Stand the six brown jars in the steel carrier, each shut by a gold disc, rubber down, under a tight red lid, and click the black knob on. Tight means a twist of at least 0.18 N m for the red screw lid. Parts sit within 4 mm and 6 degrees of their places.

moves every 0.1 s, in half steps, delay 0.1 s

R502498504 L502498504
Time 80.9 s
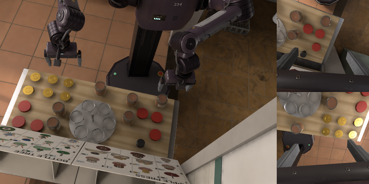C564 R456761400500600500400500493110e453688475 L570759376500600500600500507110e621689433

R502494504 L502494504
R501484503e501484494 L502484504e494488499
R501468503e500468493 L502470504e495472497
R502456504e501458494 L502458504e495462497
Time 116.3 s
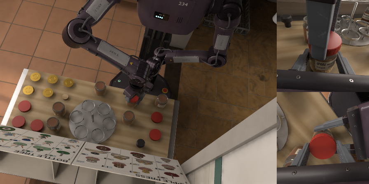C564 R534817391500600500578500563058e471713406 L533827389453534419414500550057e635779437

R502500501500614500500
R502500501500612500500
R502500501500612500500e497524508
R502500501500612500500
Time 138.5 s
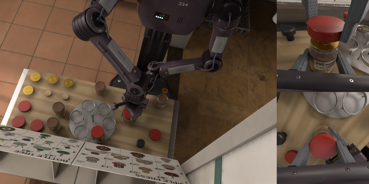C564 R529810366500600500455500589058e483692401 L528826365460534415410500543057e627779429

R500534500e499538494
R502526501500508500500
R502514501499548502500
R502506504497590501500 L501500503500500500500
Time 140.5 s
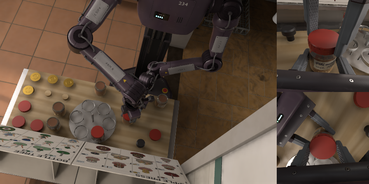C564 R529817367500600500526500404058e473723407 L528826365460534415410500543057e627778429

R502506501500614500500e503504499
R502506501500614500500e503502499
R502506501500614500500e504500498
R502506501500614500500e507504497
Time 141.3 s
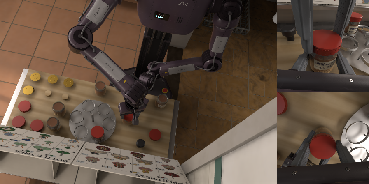C564 R529817366500600500401500485058e473723406 L528826365460534415410500543057e627778429

R501506503500506500500
hold
hold
R502506501500500500515
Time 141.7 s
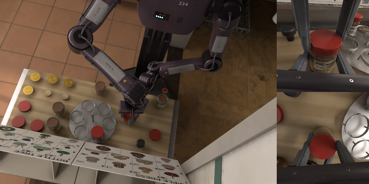C564 R529817366500600500400500496058e473723406 L528826365460534415410500543057e627778429

R502506501500500500510
hold
hold
hold
hold
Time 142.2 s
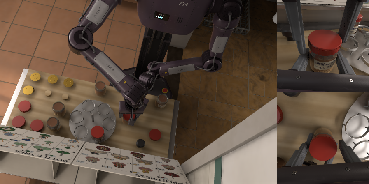C564 R529818366500600500400500496068e473724406 L528826365460534415410500543057e627778429

R501498503500492500500
R501498503500452500500
R501498503500410500500e505478492
R501498503500390500500
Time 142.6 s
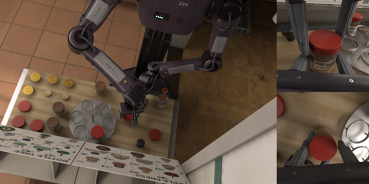C564 R529818366500600500404500472068e474723406 L528826365460534415410500543057e627778429

R502496501500388500500
R501498503500388500500e508472491
R501498503500386500500
R501498503500388500500e515468488
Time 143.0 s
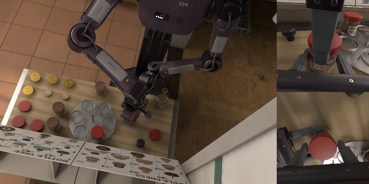C564 R529818366500600500458500409068e475717404 L528826365460534415410500543057e627778429

R501498503500388500500
R502498501500388500500
R502498501500386500500e516470489
R501498503500386500500 Le498498496
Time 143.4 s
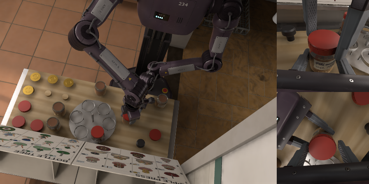C564 R529818366500600500541500409068e477710402 L528826365460534415409500543057e627779429

R499496502500388500500
R500496500498388499500
R500500504500386500500
R501498503500388500500e512488496
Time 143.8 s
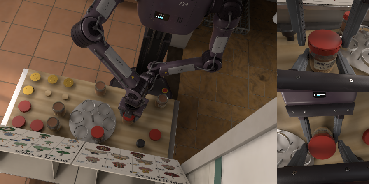C564 R529818366500600500596500472068e481703401 L528826365460534415410500543057e627778429

R501498503500388500500e497502501
R499498502500388500500e500504500
R500498500500388500500e503496499
R502498501500386500500e500500500
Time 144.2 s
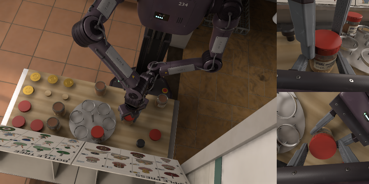C564 R529817366500600500584500554068e482701400 L528826365460534415410500543057e627779429

R502498504500386500500e497504501
R501498503500386500500e504498498
R501498503500388500500e504498498
R502500501500388500500e500502500
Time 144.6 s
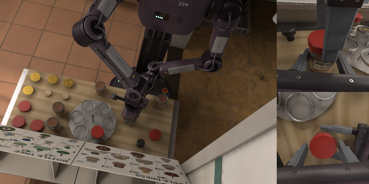C564 R529817366500600500514500599068e482700400 L528826365460534415410500543057e627778429

R499500502500394500500e503498499
R499498502500434500500
R502496501500478500500
hold
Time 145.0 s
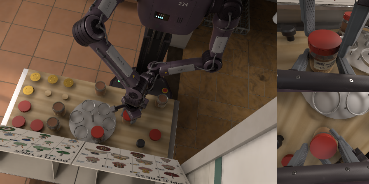C564 R529817366500600500454500589068e483699400 L528826365460534415410500543057e627778429

hold
R501500503500500500477
hold
hold
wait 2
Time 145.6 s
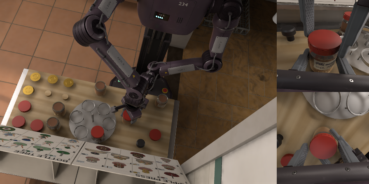C564 R529817366500600500454500589067e483699400 L528826365460534415410500543057e627778429

hold
R500498500500508500500
R500498500500548500500
R500498500500592500500
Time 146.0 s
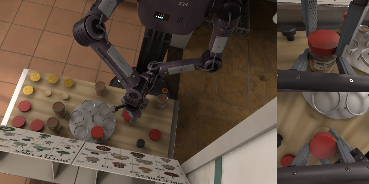C564 R529817367500600500456500590058e483699400 L528826365460534415410500543057e627778429

R502498501500610500500
R502498501500612500500
R502498501499612502500
R502498501499614502500
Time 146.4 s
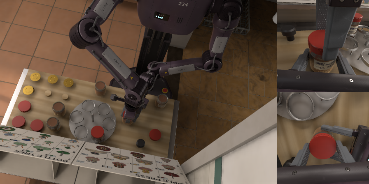C564 R529817366500600501530499595058e479706401 L528826365460534415409500543057e627778429

R502498501498614499500
R502498501498612499500
R502498501500612500500
R502498501500612500500e497526505
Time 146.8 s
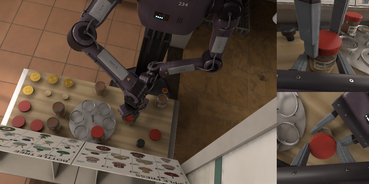C564 R529818366500600500592500540058e475714404 L528826365460534415410500543057e627778429

R502498501500614500500
R503498502500614500500
R503498502500612500500 L501500503
R503498502500612500500
